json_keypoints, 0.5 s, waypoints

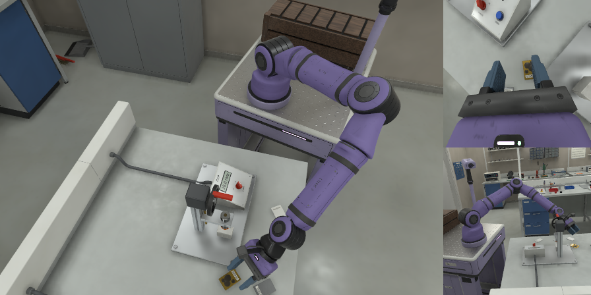R 967 149 112, 68 -39 -62, -49 -87 1, 50. Camera 1185 212 1002, -53 -29 -80, -47 88 0
{"arm": {"points": [885.4, 196.3, 186.8, 984.4, 179.9, 112.2, 949.8, 118.9, 112.7]}}

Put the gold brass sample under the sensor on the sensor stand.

{"arm": {"points": [875.2, 174.3, 162.1, 974.2, 157.9, 87.4, 939.6, 96.9, 87.9]}}
